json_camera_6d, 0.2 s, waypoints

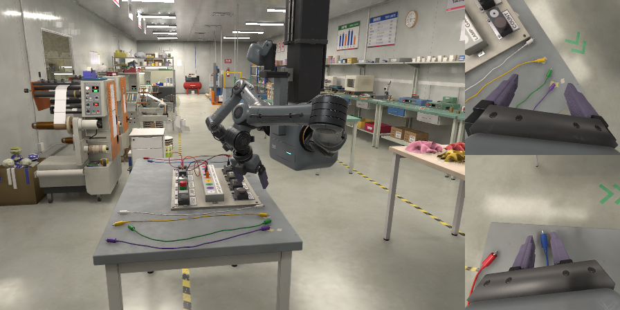R 37 2 2245, 57 71 42, 38 23 -90, 33. L 74 97 1286, 28 74 61, 83 14 -54, 94. Base. Camera 1408, 1 -97 -24
{"right": {"position": [0.037, 0.002, 2.245], "rotation": [0.730, -0.668, 0.140, 0.380, 0.228, -0.896], "gripper": 0.033}, "left": {"position": [0.074, 0.097, 1.286], "rotation": [0.488, -0.657, 0.575, 0.828, 0.139, -0.543], "gripper": 0.094}, "base": [0.000, 0.000, 0.000]}

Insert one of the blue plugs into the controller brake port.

{"right": {"position": [0.036, 0.012, 2.246], "rotation": [0.730, -0.669, 0.141, 0.381, 0.227, -0.896], "gripper": 0.033}, "left": {"position": [0.074, 0.097, 1.286], "rotation": [0.488, -0.657, 0.575, 0.828, 0.139, -0.543], "gripper": 0.094}, "base": [0.000, 0.000, 0.000]}
